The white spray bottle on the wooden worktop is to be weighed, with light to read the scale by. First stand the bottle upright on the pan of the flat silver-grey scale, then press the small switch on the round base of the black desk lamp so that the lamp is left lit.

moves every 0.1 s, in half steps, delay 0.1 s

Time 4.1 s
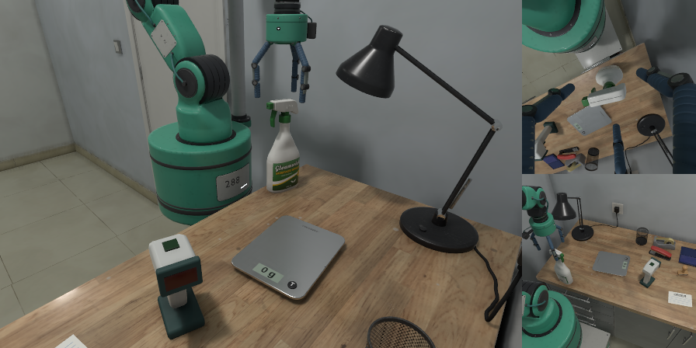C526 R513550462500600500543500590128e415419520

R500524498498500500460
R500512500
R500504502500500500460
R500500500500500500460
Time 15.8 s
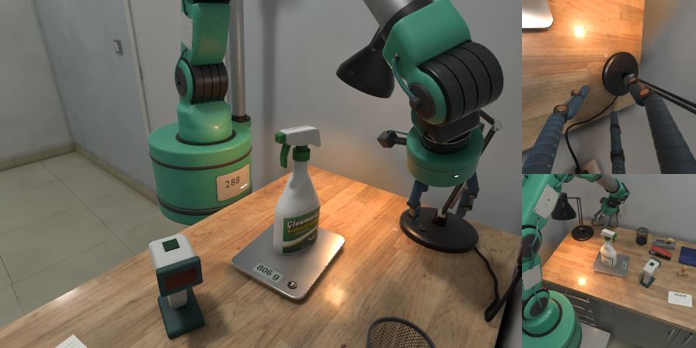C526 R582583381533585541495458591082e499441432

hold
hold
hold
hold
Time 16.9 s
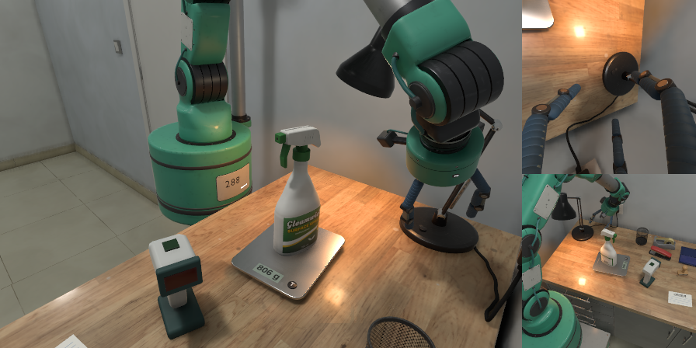C526 R582583381533585541495458591110e499441432

done
